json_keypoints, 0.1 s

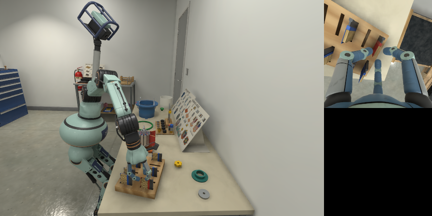R 380 -580 99, 25 -7 -96, -26 -97 0, 30, tips 0 -23 146, 19 11 146, -20 11 146. Base. Camera 407 -1137 612, 7 94 -33, 100 -6 5
{"arm": {"points": [349.4, -572.1, 215.0, 386.4, -556.3, 99.2, 373.5, -604.1, 99.2], "thumb": [0.0, -22.8, 146.0], "index": [19.3, 11.4, 146.2], "middle": [-20.1, 11.5, 146.4]}, "base": [0.0, 0.0, 0.000]}

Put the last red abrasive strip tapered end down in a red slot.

{"arm": {"points": [349.4, -572.4, 208.0, 386.2, -556.1, 92.2, 373.7, -604.2, 92.2], "thumb": [0.0, -22.9, 146.0], "index": [19.0, 11.0, 146.2], "middle": [-19.5, 11.0, 146.8]}, "base": [0.0, 0.1, 0.000]}
